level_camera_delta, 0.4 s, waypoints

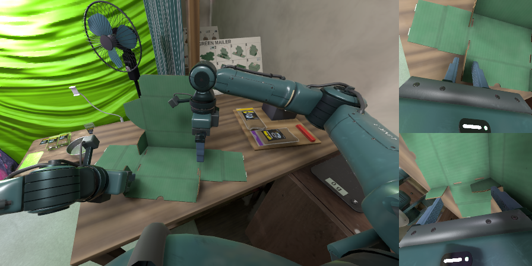R 7 344 335, -1 99 -13, 8 13 99, 110. L -217 387 248, 5 79 60, 100 1 -9, 30. Base. Head -14 41. Camera 436, 0 66 75, 100 0 0

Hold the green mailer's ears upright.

R500508498496499500501 L499522500500499500492 B500500500
